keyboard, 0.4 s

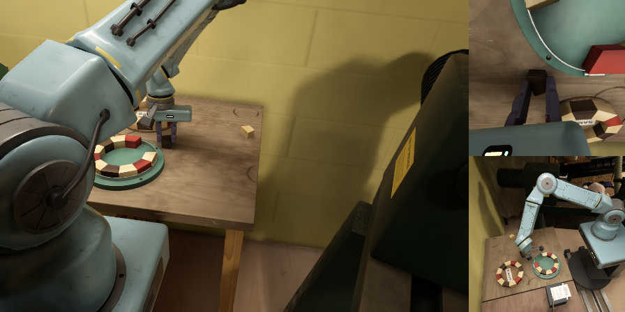R -153 487 749, 1 100 -8, -100 0 -8, 25. Camera 513, 5 58 81, 100 -8 0

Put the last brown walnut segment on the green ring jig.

> r2 x24
